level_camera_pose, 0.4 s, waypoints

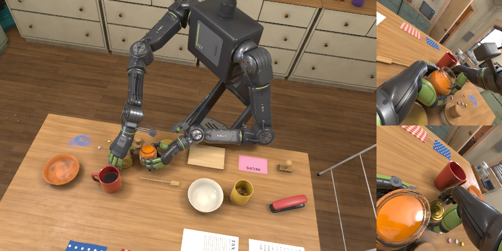R -186 1105 624, 0 100 1, -49 1 -87, 75, tips 15 3 124, 21 92 125, 4 94 125, -13 89 122, -28 94 107. L -96 1069 641, -96 24 15, 14 -3 99, 59, tips 11 -11 123, 24 -84 125, 7 -87 125, -10 -90 122, -28 -102 103. Camera 1126, 6 80 60, 100 -7 0
R454776406500600501451501413075t500500500i500500500m500500500r500500500l500500500 L476767410404524515514497599059t500500500i500500500m500500500r500500500l500500500

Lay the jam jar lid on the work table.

R453757410500600501451501413068t500501500i500496500m500495500r500501500l500496502 L477766409404524514514499599044t500442476i497532493m499519496r500509500l500499500
